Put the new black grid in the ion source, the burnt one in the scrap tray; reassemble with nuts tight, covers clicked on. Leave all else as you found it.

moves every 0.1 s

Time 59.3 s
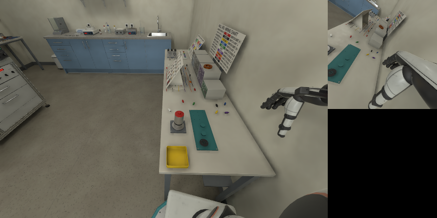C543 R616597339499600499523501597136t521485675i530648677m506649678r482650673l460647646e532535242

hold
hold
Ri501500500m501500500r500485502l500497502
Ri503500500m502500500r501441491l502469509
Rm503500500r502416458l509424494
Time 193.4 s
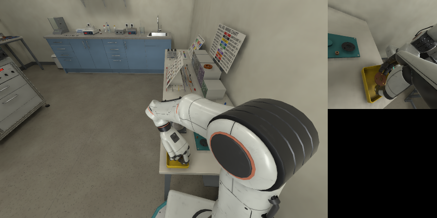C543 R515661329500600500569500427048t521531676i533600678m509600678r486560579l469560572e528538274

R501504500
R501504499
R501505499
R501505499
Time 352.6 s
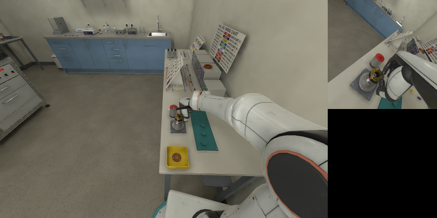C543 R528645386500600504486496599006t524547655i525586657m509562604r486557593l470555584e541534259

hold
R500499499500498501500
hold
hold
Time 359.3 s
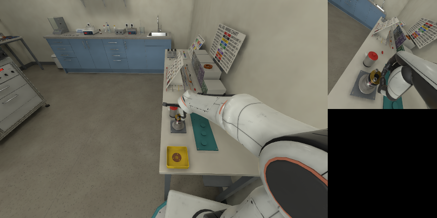C543 R528645385501600504523496597000t521554654i526581657m509564589r486560580l469560573e540534258

Rt507523487r500502499
R501499499500500500500
hold
hold
hold
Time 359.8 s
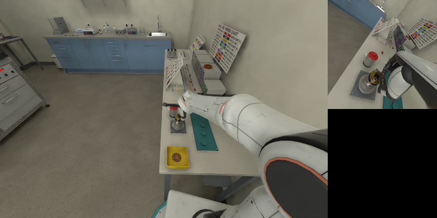C543 R528645386501600505523495597000t522553654i526581657m509565589r486561579l469560572e540534259

Rt505515493i503485492
Rt501503499i501497499
R502499498t500499500i500501500
Rt500498500i500502500
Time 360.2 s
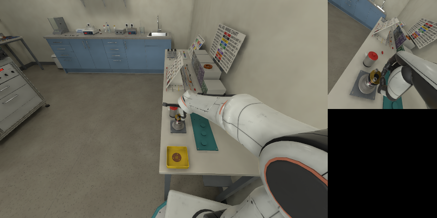C543 R528645385501600504523495597000t522553654i526581657m509565589r486561579l469560572e540534258

Rt500498500i499502500
Rt500497500i499502500
Rt501493500i499507499m500499505r500498503l501498503
Rt502490500i499511499m500497510r500496505l500498504
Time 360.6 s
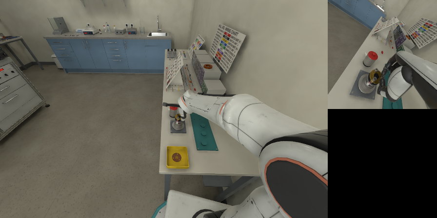C543 R528645385501600504523496597005t522549654i525585657m509564590r486561580l469559573e540534258

Ri499508499m500497510r500497509l501497508
Ri500503500m500499510r500499505l500499505
Rt501499500m500500507r500500503l500500504
Rr500500503l500500502
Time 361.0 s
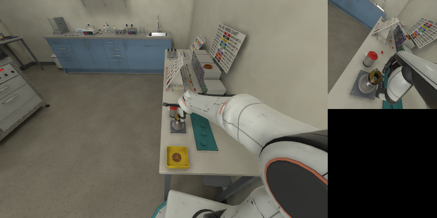C543 R528645385501600504523496597015t524541654i525593656m509561603r486558588l469557580e540534258

Rl501500502
Rm500500501r500500503l501500502
R500496499r500500503l501500502
R500489500r500500503
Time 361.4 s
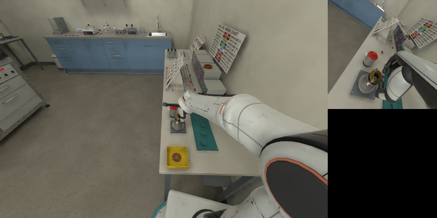C543 R528645385501600504523496597015t524541654i525593656m509561605r486557591l469557583e540534258

R499481502500502501500l500499501
R498477507499507501500l500499501
R494478516499512500500
R489483527499516500500
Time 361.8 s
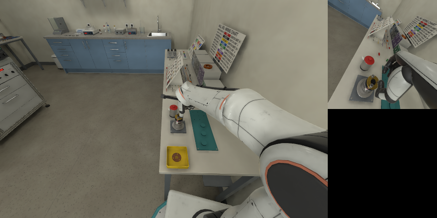C543 R526636389501600504533496594015t524541654i525593656m509561605r486557593l469556584e539534259

R487489534499517501500
R487494535498516501500
R490498527499512500500
R496499513500506499500
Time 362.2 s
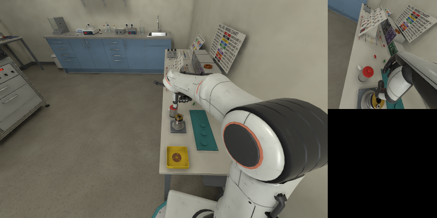C543 R521633403500600501554499584015t524541654i525593656m509561605r486557593l469556584e534538276

hold
R501498498
hold
Rt500499501i499501502
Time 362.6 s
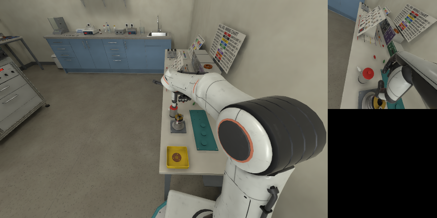C543 R521633404501600501555499583015t524541654i525593656m509561605r486557593l469556584e533539277

Rt500493509i499510511m499501511
Rt500475521i501528521m498511539
Rt501458521i505544518m496548565
Rt499459512i509541508m500578558
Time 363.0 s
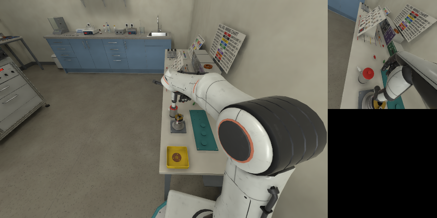C543 R521633404501600501555498583060t524517675i525623678m507573647r486557593l469556584e533539277

Rt498470501i505522501m502575531
Rt497486498i505508499m503539505
Rt498491498i503503499m502516499
hold
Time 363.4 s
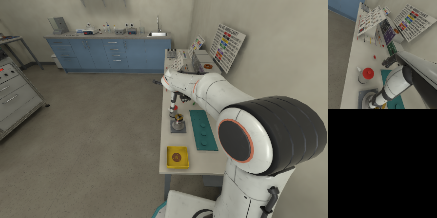C543 R521633404501600501555498583136t522486676i533645678m509645677r486557593l469556584e533539277

hold
hold
R498501507500503501500t500505501i500498499m500493500
R494504516500507501500t500510502i500492500m500488501
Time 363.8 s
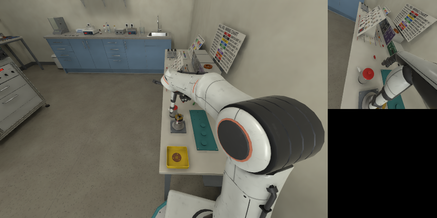C543 R520633405500600501557499582136t521485675i534645678m509648677r486557593l469556584e533539278

R491514522499511500500t500515501i500490499m500487500
R491522524499513500500t500513500i500489499m500488500
R493524520500511500500t500510500i500489500m500488500
R496518512500508500500t500511500i500486500m500488500
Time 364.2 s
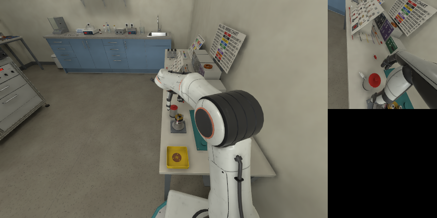C543 R516642414500600499570500571107t522502677i533630678m509631678r486557593l469556584e527547292

R499508504t500513500i500488500m500488500
R501501500501501500500i500495500m500495500
R501498499t500503500i500497500m500495500
Rt500499500m500499500
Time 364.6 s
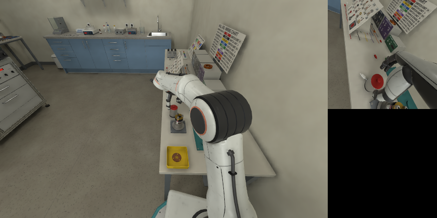C543 R516644416500600500573500569085t522514677i533620678m509621678r486557593l469556584e526548295

Rt500505500i500495500m500496500r500500499l501500499
Rt500501500i500499500m500499500r500500501l501500500
Rt500506500i500498500m500497500r500500499
Rt500499500i500502500m500501500r500500501l500500501
R501500499t500502500i500497500m500497500
